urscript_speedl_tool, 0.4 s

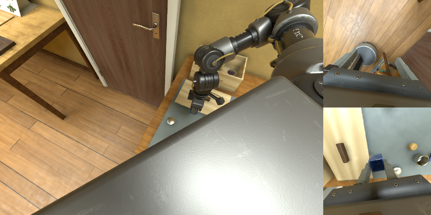R 160 638 340, 0 100 0, -31 0 -95, 37. L -502 421 64, 0 100 0, 5 0 100, 110. Base. Head -30 62. Camera 739, 0 88 47, 100 0 0

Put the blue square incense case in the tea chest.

speedl(in_tool([0.032, -0.154, -0.069, -0.01, 0.00, -0.70]), a=5) # right
rq_move(255) # right
speedl(in_tool([0.000, 0.000, 0.000, 0.00, 0.00, 0.00]), a=5) # left
rq_move(0) # left
set_base([0.000, 0.000, 0.000])
set_head([0.00, 0.00])
